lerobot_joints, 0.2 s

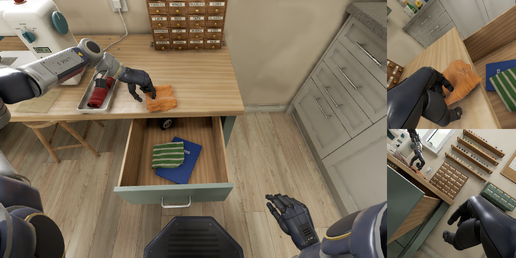R joints 62 -36 27 107 96 -106 -107, 224 -240 169, 70 25 -67, 63 23 75, 6, tips 16 32 124, 16 61 125, 6 43 75, -10 40 66, -21 39 59. L joints 36 90 -108 50 -35 64 99, 602 191 249, 1 -9 -100, -20 98 -9, 22, tips 15 -21 124, 15 -73 125, 6 -43 74, -10 -41 66, -21 -39 59. Torso joints 427. Base. Head 0 55. Camera 104 1 744, 57 0 -82, 0 -100 0
{"right_j1.pos": 61.7, "right_j2.pos": -35.9, "right_j3.pos": 26.9, "right_j4.pos": 107.3, "right_j5.pos": 96.5, "right_j6.pos": -106.1, "right_j7.pos": -107.1, "right_grip.pos": 6, "right_thumb_x.pos": 15.5, "right_thumb_y.pos": 31.7, "right_thumb_z.pos": 124.3, "right_index_x.pos": 15.7, "right_index_y.pos": 61.2, "right_index_z.pos": 125.4, "right_middle_x.pos": 6.4, "right_middle_y.pos": 43.4, "right_middle_z.pos": 74.9, "right_ring_x.pos": -10.0, "right_ring_y.pos": 40.2, "right_ring_z.pos": 65.8, "right_little_x.pos": -21.3, "right_little_y.pos": 38.6, "right_little_z.pos": 59.3, "left_j1.pos": 36.4, "left_j2.pos": 90.1, "left_j3.pos": -107.9, "left_j4.pos": 50.3, "left_j5.pos": -35.3, "left_j6.pos": 64.0, "left_j7.pos": 98.8, "left_grip.pos": 23, "left_thumb_x.pos": 15.3, "left_thumb_y.pos": -20.9, "left_thumb_z.pos": 124.0, "left_index_x.pos": 15.4, "left_index_y.pos": -72.8, "left_index_z.pos": 125.4, "left_middle_x.pos": 6.2, "left_middle_y.pos": -43.2, "left_middle_z.pos": 74.2, "left_ring_x.pos": -9.9, "left_ring_y.pos": -40.6, "left_ring_z.pos": 65.7, "left_little_x.pos": -21.4, "left_little_y.pos": -38.7, "left_little_z.pos": 59.1, "t1.pos": 426.9, "forward.pos": 0.0, "left.pos": 0.0, "turn_left.pos": 0.0, "pan.pos": 0.0, "tilt.pos": 55.1}

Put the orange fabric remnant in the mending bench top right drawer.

{"right_j1.pos": 61.7, "right_j2.pos": -35.9, "right_j3.pos": 26.9, "right_j4.pos": 107.3, "right_j5.pos": 96.5, "right_j6.pos": -106.1, "right_j7.pos": -107.1, "right_grip.pos": 6, "right_thumb_x.pos": 15.4, "right_thumb_y.pos": 31.9, "right_thumb_z.pos": 124.3, "right_index_x.pos": 15.6, "right_index_y.pos": 61.1, "right_index_z.pos": 125.4, "right_middle_x.pos": 6.4, "right_middle_y.pos": 43.4, "right_middle_z.pos": 74.9, "right_ring_x.pos": -10.0, "right_ring_y.pos": 40.2, "right_ring_z.pos": 65.6, "right_little_x.pos": -21.0, "right_little_y.pos": 38.6, "right_little_z.pos": 59.3, "left_j1.pos": 36.4, "left_j2.pos": 89.9, "left_j3.pos": -108.0, "left_j4.pos": 50.2, "left_j5.pos": -35.3, "left_j6.pos": 63.9, "left_j7.pos": 98.7, "left_grip.pos": 23, "left_thumb_x.pos": 15.4, "left_thumb_y.pos": -20.6, "left_thumb_z.pos": 124.0, "left_index_x.pos": 15.4, "left_index_y.pos": -72.9, "left_index_z.pos": 125.3, "left_middle_x.pos": 6.1, "left_middle_y.pos": -43.2, "left_middle_z.pos": 74.3, "left_ring_x.pos": -9.9, "left_ring_y.pos": -40.6, "left_ring_z.pos": 65.8, "left_little_x.pos": -21.2, "left_little_y.pos": -38.7, "left_little_z.pos": 59.1, "t1.pos": 426.9, "forward.pos": 0.0, "left.pos": 0.0, "turn_left.pos": 0.0, "pan.pos": 0.1, "tilt.pos": 55.0}
